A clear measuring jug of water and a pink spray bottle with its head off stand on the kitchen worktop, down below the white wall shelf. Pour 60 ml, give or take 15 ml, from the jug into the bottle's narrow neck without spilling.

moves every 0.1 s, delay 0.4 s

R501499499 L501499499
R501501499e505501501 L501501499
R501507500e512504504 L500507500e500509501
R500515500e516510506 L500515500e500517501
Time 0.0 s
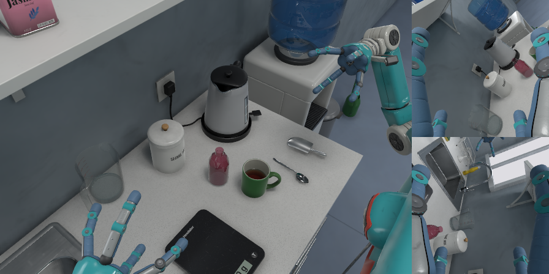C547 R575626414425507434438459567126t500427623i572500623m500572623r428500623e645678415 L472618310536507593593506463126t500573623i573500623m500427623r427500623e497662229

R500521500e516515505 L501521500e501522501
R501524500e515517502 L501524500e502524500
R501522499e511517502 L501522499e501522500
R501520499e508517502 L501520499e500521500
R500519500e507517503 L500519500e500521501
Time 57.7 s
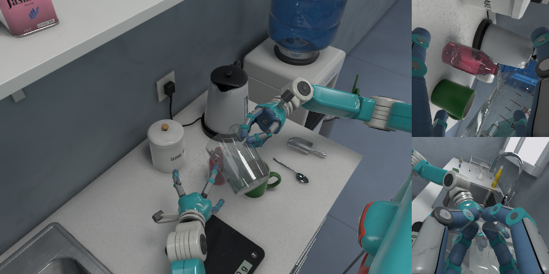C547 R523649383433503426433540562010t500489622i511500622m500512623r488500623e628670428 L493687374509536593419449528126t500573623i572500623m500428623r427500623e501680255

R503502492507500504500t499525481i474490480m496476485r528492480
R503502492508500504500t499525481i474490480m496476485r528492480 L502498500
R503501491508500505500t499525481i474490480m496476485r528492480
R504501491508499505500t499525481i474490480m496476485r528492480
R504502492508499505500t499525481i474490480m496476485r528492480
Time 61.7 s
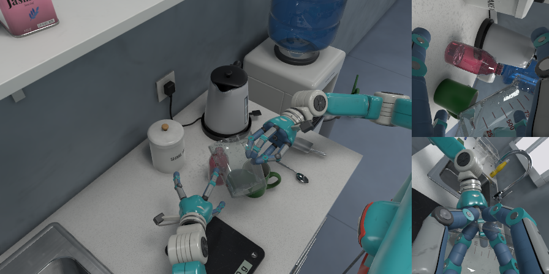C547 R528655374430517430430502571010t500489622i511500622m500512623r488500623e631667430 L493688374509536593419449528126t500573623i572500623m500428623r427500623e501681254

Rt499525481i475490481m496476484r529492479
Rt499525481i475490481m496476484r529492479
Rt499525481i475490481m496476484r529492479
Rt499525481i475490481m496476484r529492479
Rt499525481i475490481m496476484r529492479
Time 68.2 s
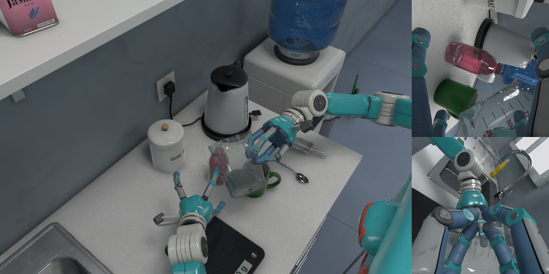C547 R528655374430517430430502571010t500489622i512500622m500512622r488500623e631667430 L493688374509536593419449528126t500573623i572500623m500428623r427500623e501681254

Rt499525481i476490482m495476484r529491478
Rt499525481i476490482m495476484r529491478
Rt499525481i476490482m495476484r529491478
Rt499525481i476490482m495476484r529491478
Rt499525481i476490483m495476484r529491478
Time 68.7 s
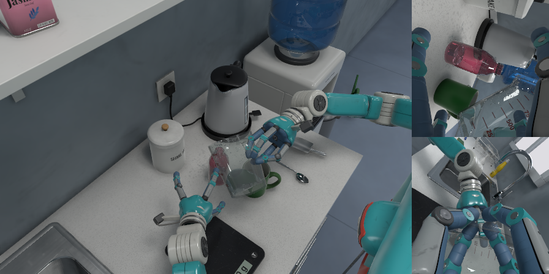C547 R528655374430517430430502571010t500489622i512500622m500512622r488500623e631667430 L493688374509536593419449528126t500573623i572500623m500428623r427500623e501681254

Rt499525481i476490483m495476484r529491478 Lr495500499
Rt499525481i476490483m495476484r529491478
Rt499525481i476490483m495476484r529491478
Rt499525481i476490483m495476484r529491478
Rt499525481i476490483m495476484r529491478
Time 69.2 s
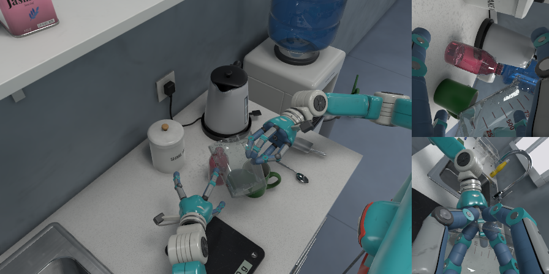C547 R528655374430517430430502571010t500489622i512500622m500512622r488500623e631667430 L493688374509536593419449528126t500573623i572500623m500428623r427500623e501681254

Rt499525481i476490483m495476484r529491478 Lr494500497
Rt499525481i476490483m495476484r529491478
Rt499525481i476490483m495476484r529491478
Rt499525481i476490483m495476484r529491478 Lr494500496
Rt499525481i476490483m495476484r529491478
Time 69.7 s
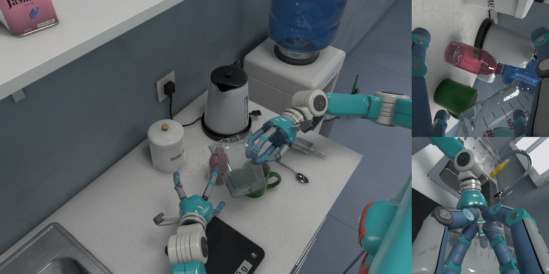C547 R528655374430517430430502571010t500489622i512500622m500512622r488500623e631667430 L493688374509536593419449528126t500573623i572500623m500428623r428500624e501681254

Rt499525481i476490483m495476484r529491478 L501497499
R500498497501499502500t499525481i476490483m495476484r529491478 L497496496
R501497497502499502500t499525481i476490483m495476484r529491478 L493494491
R501495496504500502500t499525481i476490483m495476484r529491478 L486491484
R502494496505500503500t499524482i476490483m495476484r529491478 L481488478e493490481
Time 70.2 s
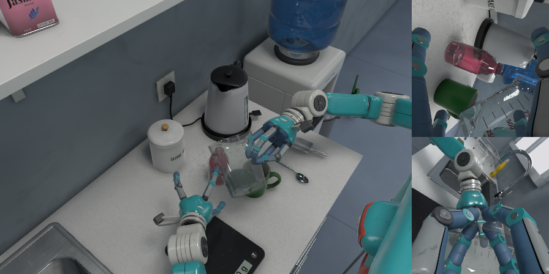C547 R528655374430517430430502571010t500489622i512500622m500512622r488500623e631667430 L493688374509536593419449528126t500573623i572500623m500428623r427500623e501681254

R503492495506500504500t499524482i476490483m495475483r529491478 L478486471r501500501e493488475
R504491495508500504500t499524482i476490483m495475483r529491478 L478484465r504500502e494486470
R502490493511501504500t499524482i476490483m495475483r529491478 L480482461r505500503e496485466
R499491492512502504500t499524482i476490483m495475483r529491478 L483481459r504500502e499485465
R495494492513503504500t499524482i476490483m495475483r529491478e489484506 L486482458e501486465
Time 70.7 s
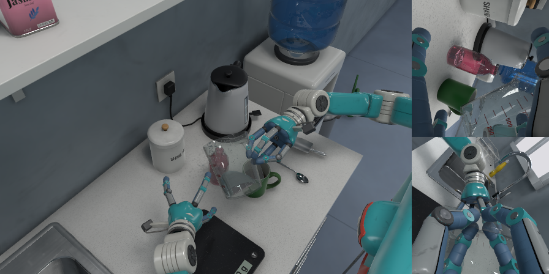C547 R528654373430519431429495571010t500490621i511500622m500513623r488500623e631666431 L486684366509536593419449528126t500573623i572500623m500428623r422500620e498677248

R491498491514503504500t499524482i476490483m495475483r529491478 L488482458
R485502490514504505500t498523482i476490483m495475483r529492478 L488482459
R480507490513506506500t498523482i476490483m495475483r529492478 L487481458
R475512490512507506500t498523482i476490483m495475483r529492478 L487481458
R471516490512507506500t498523483i476490483m495475483r529492478 L488482460
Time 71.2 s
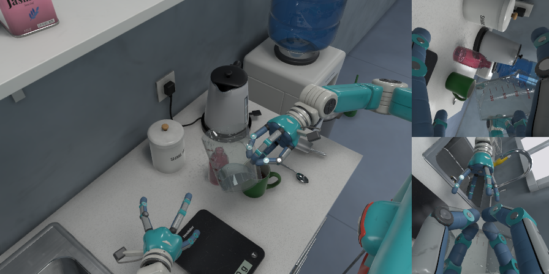C547 R527651369426528439433475570010t500490621i511500622m500513623r488500623e628659434 L477675345509536593419449528126t500573623i572500623m500428623r427500623e497669230

R469518490512508505500t498523483i477490483m495475483r529492478 L490484464
R468520490511509504500t498523483i477490484m495475483r529492478 L491487470
R467520490510509504500t498523483i477490484m495475483r529492478 L494490479
R467520490510508503500t498523483i477490484m495475483r529492478 L496493487
R467519490509508503500t498523483i477490484m495475483r529492478 L498496493
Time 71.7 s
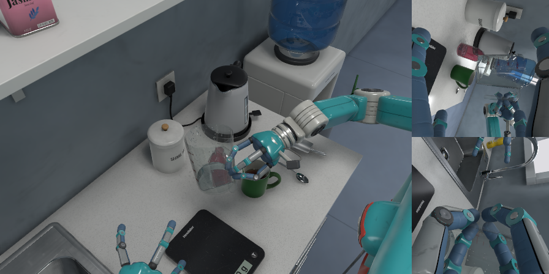C547 R513658364417533455444453568010t500490621i511500622m500513623r488500623e615662428 L470665322509536593419449528126t500573623i572500623m500428623r427500623e501662213

R467518489508508503500t498523483i477490484m495475482r529492478
R467519489506509502500t498523483i477490484m495475482r529492478e478508467
R468518490506509501500t498523483i477490484m495474482r529492478
R469518490506508501500t498523483i477490484m494474482r529492478
R472520491505507502500t498523483i477490484m494474482r529492478
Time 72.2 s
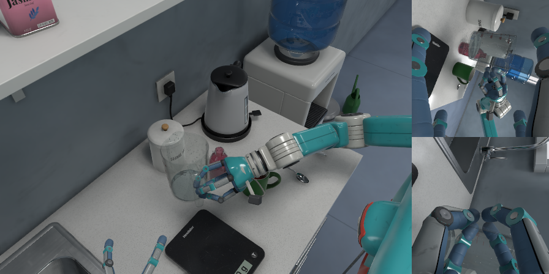C547 R494669359410534474458439567010t500490621i511500622m500513623r488500623e602671413 L467662314509536593419449528126t500573623i572500623m500428623r427500623e504660208

R479520493503505502500t498523483i477490484m494474482r529492478
R486520495502503501500t498523483i477490484m494474482r529492478
R494519498502502500500t498523483i477490484m494474482r529492478
R499518499t498523484i477491484m494474482r529492478
R501516500t498523484i477491484m494474482r529492478
